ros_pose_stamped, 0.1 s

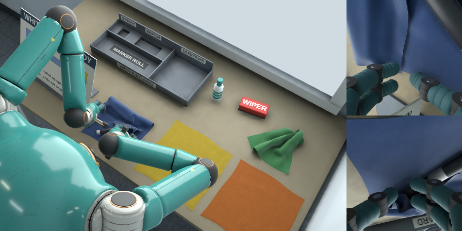R 381 39 30, 57 25 -79, -15 97 20, 14, tips 0 -16 145, 12 15 147, -12 15 146. L 375 189 29, 53 25 -81, -84 0 -55, 12, tips 0 15 145, 12 -14 146, -12 -14 146. Base. Camera -84 -482 1264, 43 30 -85, 61 -79 3
right_pose: {position: {x: 0.3806, y: 0.0393, z: 0.0302}, orientation: {x: -0.042, y: 0.944, z: 0.118, w: 0.305}}
right_gripper: {position: 0.0141}
right_thumb: {thumb_x: 0.0000, thumb_y: -0.0162, thumb_z: 0.1453}
right_index: {index_x: 0.0115, index_y: 0.0150, index_z: 0.1469}
right_middle: {middle_x: -0.0115, middle_y: 0.0150, middle_z: 0.1465}
left_pose: {position: {x: 0.3750, y: 0.1895, z: 0.0295}, orientation: {x: -0.698, y: 0.646, z: -0.115, w: 0.285}}
left_gripper: {position: 0.0121}
left_thumb: {thumb_x: 0.0000, thumb_y: 0.0152, thumb_z: 0.1452}
left_index: {index_x: 0.0115, index_y: -0.0137, index_z: 0.1461}
left_middle: {middle_x: -0.0115, middle_y: -0.0144, middle_z: 0.1463}
base: {forward: 0.0000, left: 0.0000, turn_left: 0.000}

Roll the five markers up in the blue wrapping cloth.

right_pose: {position: {x: 0.3732, y: 0.0392, z: 0.0353}, orientation: {x: -0.035, y: 0.963, z: 0.112, w: 0.241}}
right_thumb: {thumb_x: 0.0000, thumb_y: -0.0161, thumb_z: 0.1453}
right_index: {index_x: 0.0115, index_y: 0.0151, index_z: 0.1470}
right_middle: {middle_x: -0.0115, middle_y: 0.0151, middle_z: 0.1472}
left_pose: {position: {x: 0.3676, y: 0.1883, z: 0.0343}, orientation: {x: -0.704, y: 0.662, z: -0.080, w: 0.244}}
left_gripper: {position: 0.0120}
left_index: {index_x: 0.0115, index_y: -0.0136, index_z: 0.1462}
left_middle: {middle_x: -0.0115, middle_y: -0.0149, middle_z: 0.1462}
base: {forward: 0.0002, left: -0.0001, turn_left: 0.000}
